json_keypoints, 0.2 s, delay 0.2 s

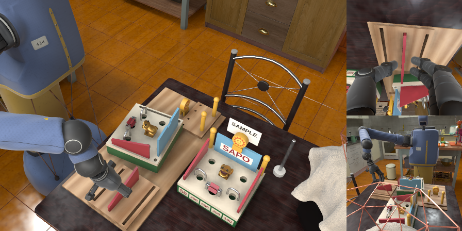R 774 -339 120, -2 33 -94, -100 2 2, 31, tips 0 -27 176, 15 26 178, -15 26 178. Base. Camera 1229 -756 1139, -34 58 -74, 84 54 3
{"arm": {"points": [776.0, -378.7, 232.9, 799.6, -339.2, 119.2, 748.8, -338.2, 120.4], "thumb": [0.0, -27.4, 176.4], "index": [15.2, 26.0, 178.0], "middle": [-15.2, 25.9, 178.0]}, "base": [0.0, 0.0, 0.000]}

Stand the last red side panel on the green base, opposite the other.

{"arm": {"points": [777.1, -377.5, 228.6, 801.5, -337.1, 115.4, 750.8, -335.8, 116.3], "thumb": [0.0, -27.5, 176.4], "index": [15.2, 26.4, 177.9], "middle": [-15.2, 25.5, 177.8]}, "base": [0.1, -0.1, 0.000]}
